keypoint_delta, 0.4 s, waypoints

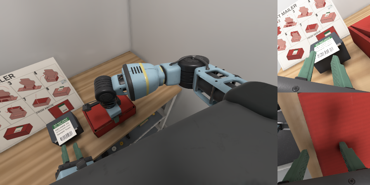R -126 516 267, -5 100 5, -59 -7 80, 62. L -277 509 116, -59 13 80, 65 67 37, 32. Base. Head -25 52. Camera 615, 0 79 62, 100 0 0

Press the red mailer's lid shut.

R495515506510494487510506487 L498505503490513489507494507 B500500500 E500500
